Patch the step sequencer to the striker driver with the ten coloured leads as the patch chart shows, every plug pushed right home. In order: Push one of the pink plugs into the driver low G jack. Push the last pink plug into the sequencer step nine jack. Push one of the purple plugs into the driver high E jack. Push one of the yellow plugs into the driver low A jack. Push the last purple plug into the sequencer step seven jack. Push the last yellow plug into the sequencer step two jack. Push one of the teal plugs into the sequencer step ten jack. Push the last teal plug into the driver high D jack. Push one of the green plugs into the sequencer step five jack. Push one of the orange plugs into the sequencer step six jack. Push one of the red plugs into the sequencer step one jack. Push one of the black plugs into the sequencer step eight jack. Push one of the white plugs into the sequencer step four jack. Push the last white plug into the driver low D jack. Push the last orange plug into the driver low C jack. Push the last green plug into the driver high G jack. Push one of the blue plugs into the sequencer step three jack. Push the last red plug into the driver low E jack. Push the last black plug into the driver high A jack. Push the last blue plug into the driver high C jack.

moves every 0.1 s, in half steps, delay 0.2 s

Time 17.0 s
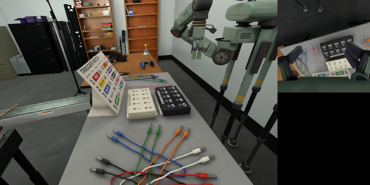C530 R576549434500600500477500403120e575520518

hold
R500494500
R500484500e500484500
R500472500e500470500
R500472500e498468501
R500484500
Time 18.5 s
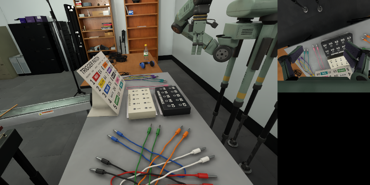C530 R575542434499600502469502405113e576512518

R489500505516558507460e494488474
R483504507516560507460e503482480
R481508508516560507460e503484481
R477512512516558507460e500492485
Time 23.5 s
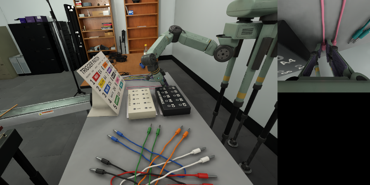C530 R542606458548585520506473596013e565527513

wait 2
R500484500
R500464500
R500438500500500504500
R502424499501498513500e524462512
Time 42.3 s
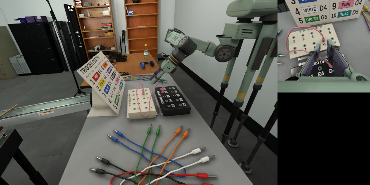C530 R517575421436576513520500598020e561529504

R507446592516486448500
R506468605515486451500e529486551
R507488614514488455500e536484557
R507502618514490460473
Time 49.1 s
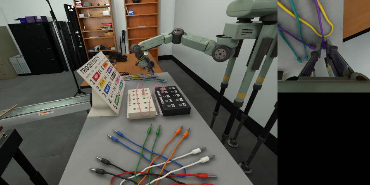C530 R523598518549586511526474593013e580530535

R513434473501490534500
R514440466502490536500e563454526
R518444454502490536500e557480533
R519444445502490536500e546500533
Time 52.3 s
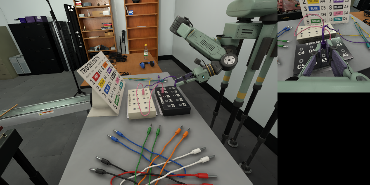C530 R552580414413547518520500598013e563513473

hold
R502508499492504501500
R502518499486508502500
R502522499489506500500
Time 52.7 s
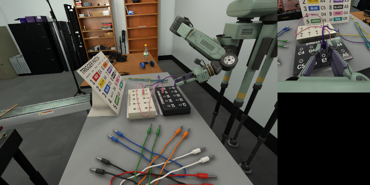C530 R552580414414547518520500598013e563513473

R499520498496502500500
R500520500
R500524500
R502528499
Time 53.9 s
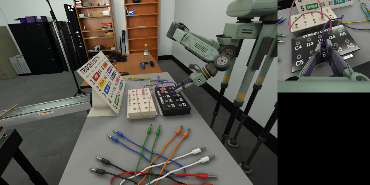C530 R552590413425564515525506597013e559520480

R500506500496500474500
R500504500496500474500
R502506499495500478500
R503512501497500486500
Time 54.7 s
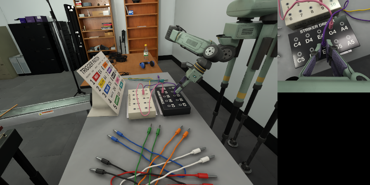C530 R551591413443581511527505596013e559525491

R503528501
hold
hold
R503510501499500498500
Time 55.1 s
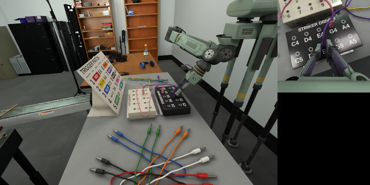C530 R551593413443581511526505596013e558526490

R502502499500500500510
R500500500500500500508
hold
R501500502
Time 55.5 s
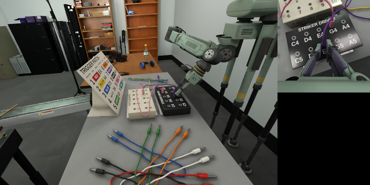C530 R551593413443581512526504596014e558526490

R501500502501500502500
R501496502505498511500
R500492500507496523500
R500488500509494529500
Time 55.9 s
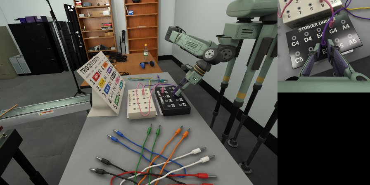C530 R551593414441580512526504597021e558525489

R500488500512494530500
R500488500512496530500
R502490499509496527500
R500492500505498517500
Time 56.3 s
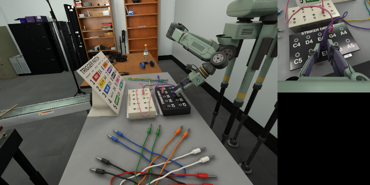C530 R551591413426565515521501598021e559520480

R501496502503498507500
R500500500
hold
hold
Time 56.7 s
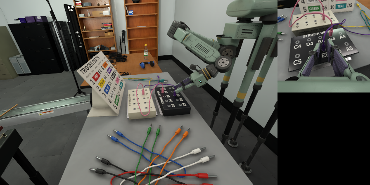C530 R552590414420559516520500598021e560519477

hold
R498504501498502484497
R496508502494502470500
R496510502492500460500
R496510502494498464500
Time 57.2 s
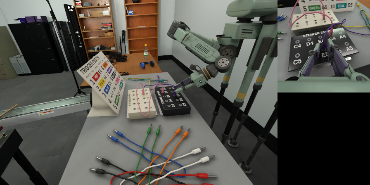C530 R552590413423561516520500598020e560519478

R498504501495500476500
hold
R500500500
hold
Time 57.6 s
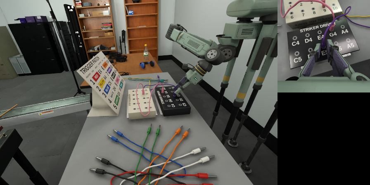C530 R551592414440579512520500598018e559523490

R500500500500500500482
R500500500
hold
hold
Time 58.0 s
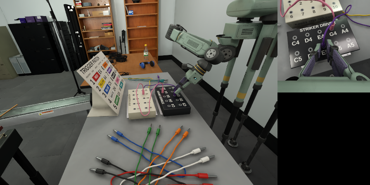C530 R551592414440579512520500598014e559523490

hold
hold
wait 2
R500510500
R500518500
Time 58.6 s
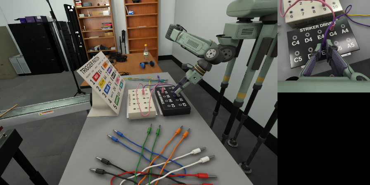C530 R551592414440579512520500598013e559523490

R500526500
R500530500
hold
hold
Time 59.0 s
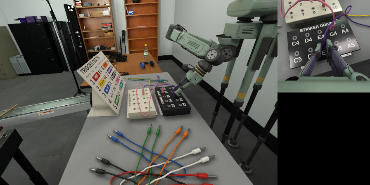C530 R551592414438577512520501598013e559524489

hold
hold
R500510500501500497500
R500502500500500500510
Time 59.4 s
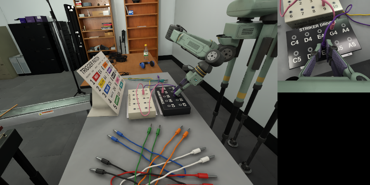C530 R551593414438577512520501598013e559524488

R500500500500500500507
R500498500
hold
R502498499
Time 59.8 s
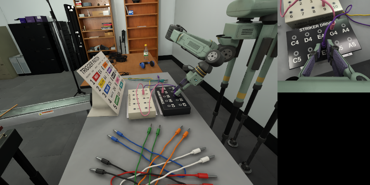C530 R551593414437577513521501598020e559524488

R512488497
R524472495
R536456494
R541446494
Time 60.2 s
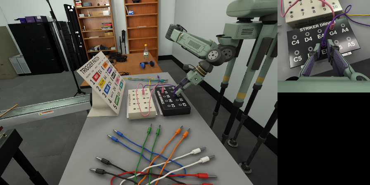C530 R553591413438577512520501598020e559522487

R538444493
R530442494500502500500
R518426501497510497500
R506412510493522492525
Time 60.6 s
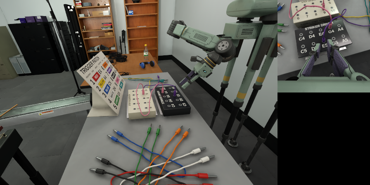C530 R560581412438577512520501598020e561518485

R489416522487536488500
R472436531481548484500
R455454544478554483500
R445466555478556483500
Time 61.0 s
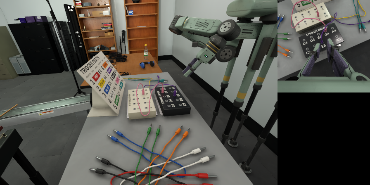C530 R561564414445582517538506592020e564512488

R435482567479554485500e506526573
R427496575479552485478e506536578
R422512579481548486500e508542579
R425522576482544488500
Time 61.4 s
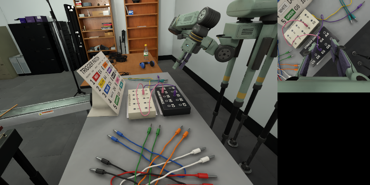C530 R547558429465591521574513566045e567517505

R429532574482542488500e520526565
R429540574484542487500e527512562
R433548570485538489500e521520552
R435554567485540489500
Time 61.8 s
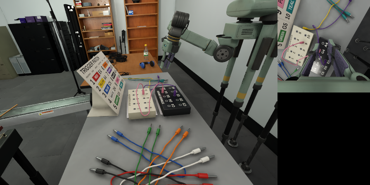C530 R534563443478596517590513542020e569522516

R438562566482542488500
R440570561482544488500
R450580553482542488500
R458586545483540490500
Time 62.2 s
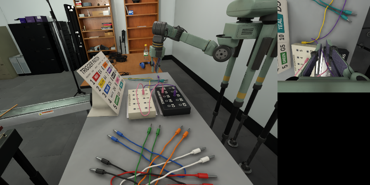C530 R521575457492599510599507512013e573529526

R472584531488530492500
R485570517494516496500
R494552507
R499534503
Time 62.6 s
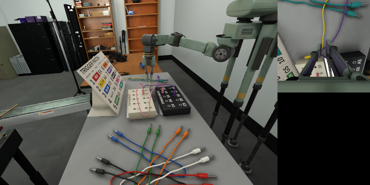C530 R514592465500600501599500487013e574540532

R500520500
hold
hold
R500500500
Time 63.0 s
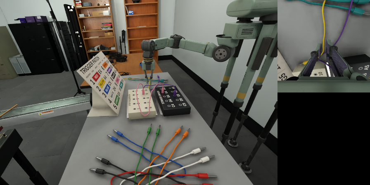C530 R514598466500600500599500486013e574544533

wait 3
R500516500
R500532500e500526504
R500538500e500528504
R500532500
R500522500
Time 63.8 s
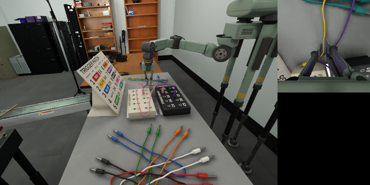C530 R514601466500600500599500486013e573546533

R500516500
R500508500
R500504500
hold
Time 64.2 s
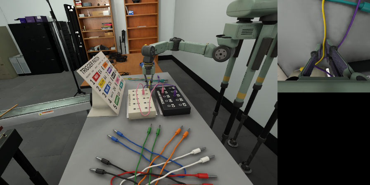C530 R514607466500600500599500486013e573550533

R500500500500500500487
hold
hold
hold
hold
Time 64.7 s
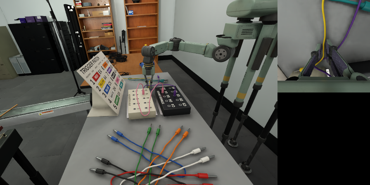C530 R514607466500600500599500486010e573550533

hold
hold
hold
R499488503
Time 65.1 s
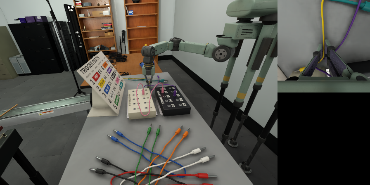C530 R514607466500600500599500486003e573550533

R498478505500504500500
R494472513500512500500
R493476520500520500500
R492482527500526500500
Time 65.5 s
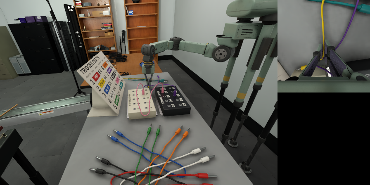C530 R513604466500600500599500484003e573548533

R492490529500528500500
R490498530500528500500
R490506528500526500500
R492516527500526500500
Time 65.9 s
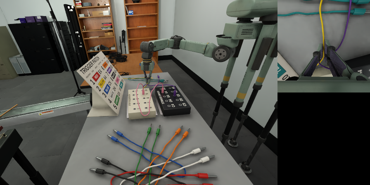C530 R511601473500600500593500465003e576546536

R494522522500524500500
R496526517500518500500
R497524508
R500516504500504500500
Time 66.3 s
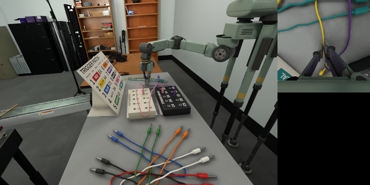C530 R510604477500600500587500451003e577547537

hold
R500500500
hold
R500500500500500500510
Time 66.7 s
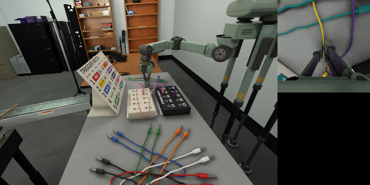C530 R510607478500600500586500448003e578549538

hold
R500500500
hold
hold
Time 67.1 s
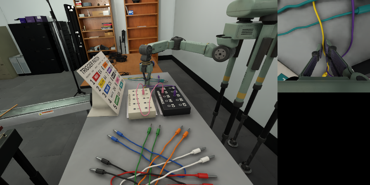C530 R510607478500600500586500448012e578549538

R500490500
R500474500
R500454500
R500438500500500500532
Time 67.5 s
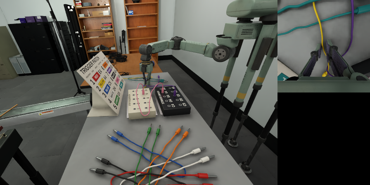C530 R510605478500600500586500448013e578547538

R500416500
R500402500
R500410500e507432486
R500432500e508442488
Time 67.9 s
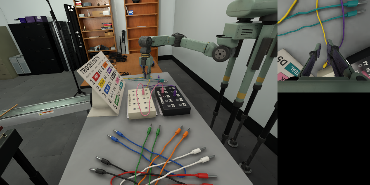C530 R510589478500600500586500448026e578539536

R500464500
hold
hold
hold
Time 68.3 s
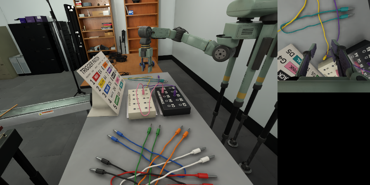C530 R510579478500600500586500448045e579532535

hold
R500486500500500500475
R500468500
R500446500
R500440500
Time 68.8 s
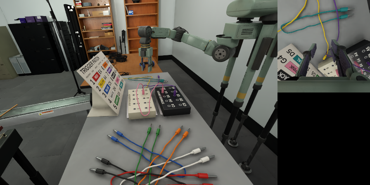C530 R510576478500600500586500448041e579530534

R500442500
R499456498
R500474500
hold
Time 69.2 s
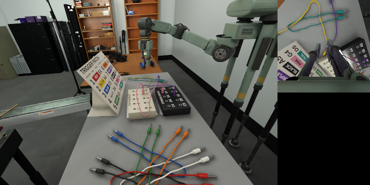C530 R510565478500600500586500448020e580525532

hold
hold
B499502500
B495506500
B490514500
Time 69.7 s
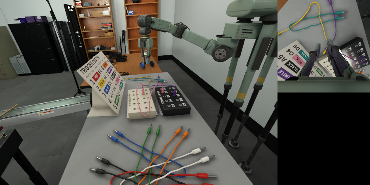C530 R510564478500600500586500448021e580524531

B485521500
B480528500
B476533500
B473538500
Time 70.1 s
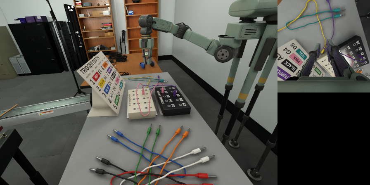C530 R512564472500600500586500448020e582524526

B471541500
B470543499
B470542499
B471540500
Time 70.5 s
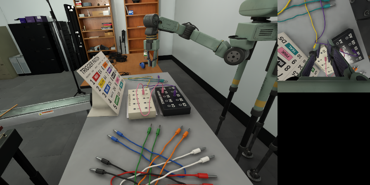C530 R519564455500600500586500448020e589524509

B473538500
B476534500
B480528500
B484521500
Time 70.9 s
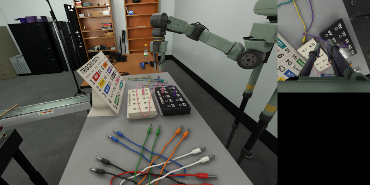C530 R528564434500600500585500448020e598524486

B489515500
B494508500
hold
hold
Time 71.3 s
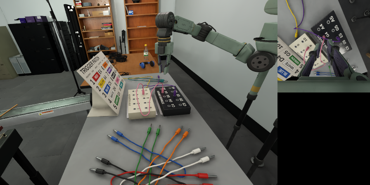C530 R532564425500600500585500448020e601524479

hold
hold
hold
hold
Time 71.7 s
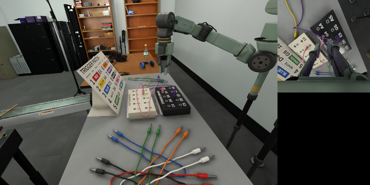C530 R532564425500600500585500448020e602524479

R492482507489508500497
R481466516479516502500
R452466537471524503500
R425478554467526503500
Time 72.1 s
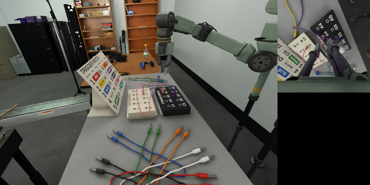C530 R532563425500600497585498447019e602524479

R408496565467526505500
R405514564472524505500
R410534560477522507500
R414552559477524507500
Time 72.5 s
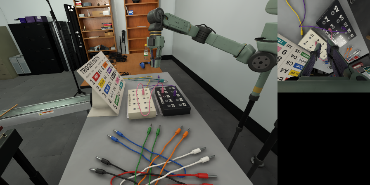C530 R519558436495597476574487434017e601528480

R424572552478524509500
R440588544478522509500
R456602531482520509500
R471610520486518508500
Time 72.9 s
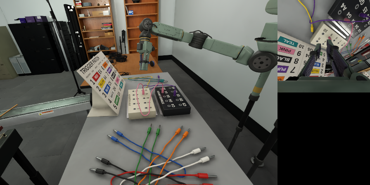C530 R500570449485590460562477425017e596541480

R487600510491512506500
R495582504
R498558501499502503500
R500540500
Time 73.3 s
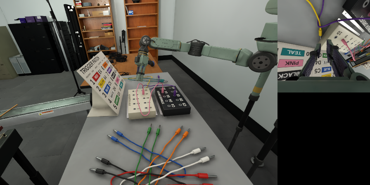C530 R495590453477586454556473421017e599553485

R500520500
hold
R500502500
hold
